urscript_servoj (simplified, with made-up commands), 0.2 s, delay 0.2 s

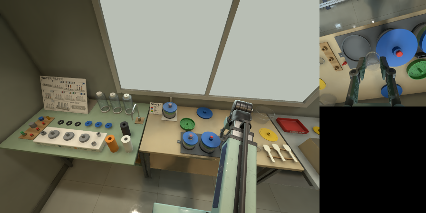R joints 18 100 24 24 -1 -100 -7, 526 -155 157, 0 -1 -100, 19 98 -1, 32. Torso joints 605. Base. Camera 38 181 801, 73 9 -67, 13 -99 0
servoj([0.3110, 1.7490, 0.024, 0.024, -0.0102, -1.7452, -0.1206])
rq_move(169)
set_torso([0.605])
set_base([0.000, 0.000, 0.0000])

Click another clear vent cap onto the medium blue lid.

servoj([0.1799, 1.7764, 0.022, 0.022, 0.0003, -1.7777, -0.1726])
rq_move(196)
